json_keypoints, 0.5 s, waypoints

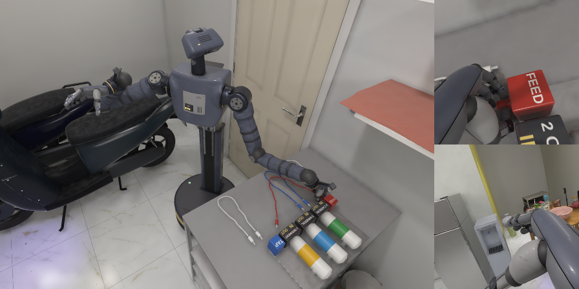R 493 -317 499, 88 17 -43, 34 -87 35, 96, tips 15 -12 123, 21 106 124, 4 106 125, -13 107 122, -28 104 102. L 203 731 23, 22 28 -94, 91 -40 9, 1, tips 14 -35 105, 19 -58 107, 7 -45 63, -10 -42 56, -22 -41 51. Camera 1071 480 1058, -69 -26 -67, -36 93 1
{"right": {"points": [387.3, -337.8, 550.7, 473.7, -266.8, 478.1, 513.2, -367.9, 519.0], "thumb": [14.9, -12.0, 123.1], "index": [21.1, 105.7, 124.2], "middle": [3.9, 106.3, 125.3], "ring": [-12.5, 106.7, 121.6], "little": [-28.1, 104.4, 102.2]}, "left": {"points": [176.9, 697.7, 134.8, 212.5, 727.1, 23.5, 193.2, 735.6, 21.6], "thumb": [13.6, -35.2, 105.3], "index": [18.8, -57.6, 107.0], "middle": [6.7, -45.1, 62.8], "ring": [-9.8, -42.5, 55.9], "little": [-22.3, -41.5, 50.9]}}

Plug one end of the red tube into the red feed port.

{"right": {"points": [388.3, -335.4, 551.0, 474.7, -264.7, 478.2, 514.2, -365.8, 519.3]}, "left": {"points": [169.5, 697.1, 135.4, 209.4, 721.9, 24.6, 192.7, 732.7, 22.8], "thumb": [20.7, -56.5, 92.4], "index": [23.1, -36.6, 92.1], "middle": [6.6, -45.2, 62.7], "ring": [-9.9, -42.6, 55.8], "little": [-22.0, -41.5, 50.8]}}
